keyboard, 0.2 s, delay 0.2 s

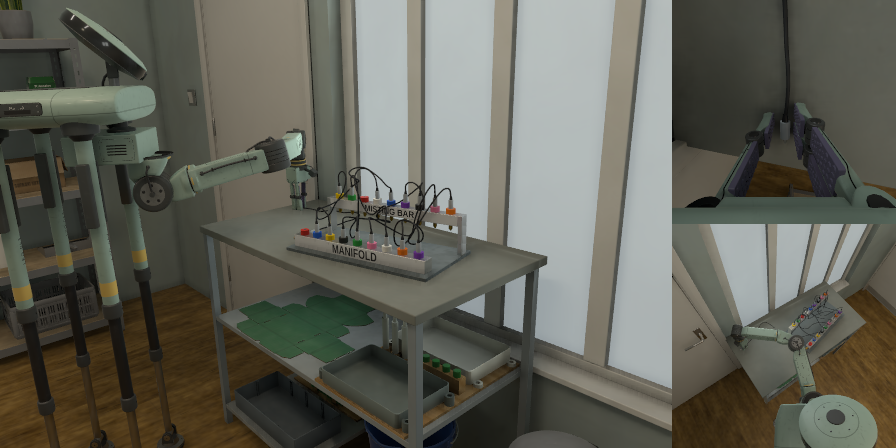R -158 495 2025, 0 100 0, -58 0 -81, 24. Base. Camera 1313, -1 27 96, 100 4 0

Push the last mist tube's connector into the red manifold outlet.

> x24
